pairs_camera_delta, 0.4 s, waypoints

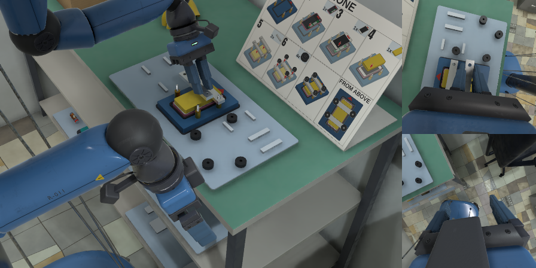R -11 130 848, 34 56 75, 37 65 -66, 94. L 4 -113 1224, 29 89 34, -80 42 -42, 19. Base. Camera 1723, 1 -70 -72

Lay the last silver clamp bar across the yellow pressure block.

R: position x=+0 y=+0 z=+0 | L: position x=-20 y=+16 z=+2 rotation rx=-0.2 ry=+0.3 rz=+0.7 grip=-8 | base forward=+0 left=+0 turn_left=+0.0
